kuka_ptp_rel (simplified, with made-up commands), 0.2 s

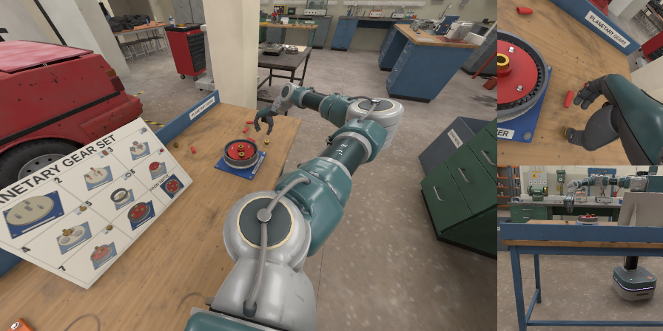R joints 83 127 -97 73 122 -48 -40, 135 -757 942, 1 0 -100, 89 -45 1, 39, tips 15 20 125, 24 73 126, 7 74 125, -10 41 66, -21 39 60. Torso joints 673. Base. Head -78 46. Camera 65 -86 1395, 14 -68 -72, -98 -21 0

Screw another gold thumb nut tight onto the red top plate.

PTP_REL {A1 3.49, A2 -2.35, A3 -2.64, A4 -8.33, A5 1.57, A6 -1.60, A7 -3.39}
GRIP(38.7)
